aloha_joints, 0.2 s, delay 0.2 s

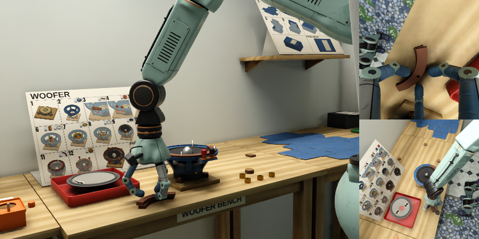R joints -35 46 97 -9 31 43, 403 307 13, 0 0 -100, 100 0 0, 37, tips 0 -27 133, 23 14 133, -23 13 133. Torso joints 280. Base. Camera -349 746 321, 81 -57 -14, -58 -82 -3
[-0.617, 0.806, 1.702, -0.159, 0.534, 0.755, 0.26, 0.000, -0.027, 0.133, 0.023, 0.014, 0.133, -0.023, 0.013, 0.133, 0.280, 0.000, 0.000, 0.000]

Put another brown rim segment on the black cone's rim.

[-0.617, 0.812, 1.701, -0.161, 0.527, 0.756, 0.20, 0.000, -0.022, 0.133, 0.019, 0.011, 0.133, -0.019, 0.011, 0.133, 0.280, 0.000, 0.000, 0.000]
